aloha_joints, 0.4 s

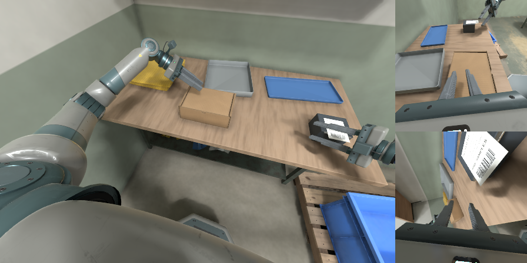R joints 42 72 -56 110 -62 26 56, 619 -282 112, 52 75 -42, -48 -16 -87, 47. L joints 53 45 -39 82 -76 75 -53, 701 229 137, 17 -79 -59, -97 -24 4, 29. Torso joints 665. Base. Camera 124 25 582, 56 21 -80, 35 -94 0
[0.923, 0.780, -0.679, 1.437, -1.319, 1.314, -0.919, 0.22, 0.730, 1.251, -0.977, 1.914, -1.075, 0.460, 0.981, 0.37, 0.665, 0.000, 0.000, 0.000]

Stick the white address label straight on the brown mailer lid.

[0.960, 0.849, -0.730, 1.551, -1.446, 1.309, -0.764, 0.22, 0.419, 1.417, -0.715, 1.827, -0.520, 0.546, 0.512, 0.37, 0.665, 0.000, 0.000, 0.000]
